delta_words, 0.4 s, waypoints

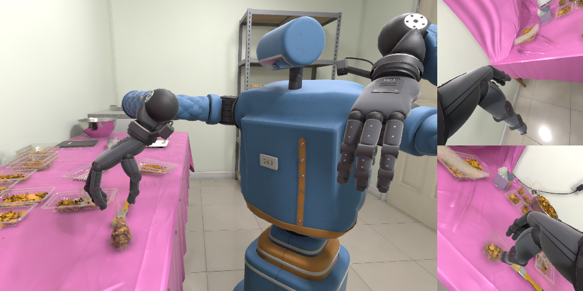R -213 232 504, 0 100 0, -94 0 -34, 39, tips 17 18 124, 26 73 125, 6 74 125, -15 75 121. L 217 112 366, 0 100 0, 64 0 77, 96, tips 17 13 122, 29 -106 123, 6 -107 125, -18 -107 121. Camera 335, 0 22 98, 100 -1 0

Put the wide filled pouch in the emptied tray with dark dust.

R right 0 tipaway 0 close 15t500507500i499489500m500492500r500491500 L away 1 tipaway 0
